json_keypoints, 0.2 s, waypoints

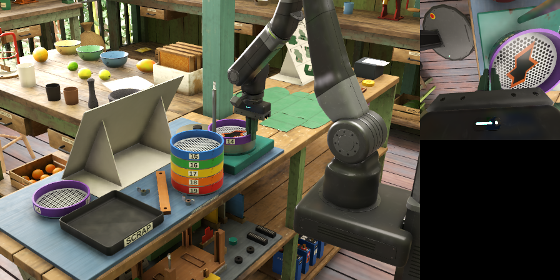R 434 -128 108, 0 0 -100, 100 -7 0, 4. Camera -261 1218 796, 49 -77 -42, -84 -54 0
{"arm": {"points": [434.3, -128.3, 227.9, 422.0, -127.6, 107.9, 446.4, -129.3, 107.9]}}

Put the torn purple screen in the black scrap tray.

{"arm": {"points": [434.0, -128.3, 231.2, 423.7, -127.8, 111.3, 444.1, -129.2, 111.2]}}
